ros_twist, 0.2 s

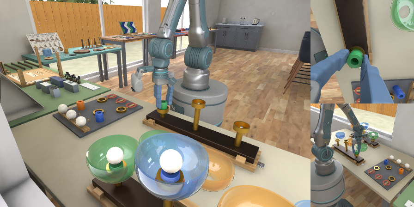R 365 157 110, 0 0 -100, 100 0 0, 36. Base. Camera 737 805 484, -43 -79 -44, -88 47 1

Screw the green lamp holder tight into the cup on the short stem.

twist: {linear: {x: -0.011, y: -0.037, z: 0.000}, angular: {x: 0.02, y: 0.00, z: -2.02}}
gripper: {position: 0.027}
cmd_vel: {linear: {x: 0.000, y: 0.000}, angular: {z: 0.00}}
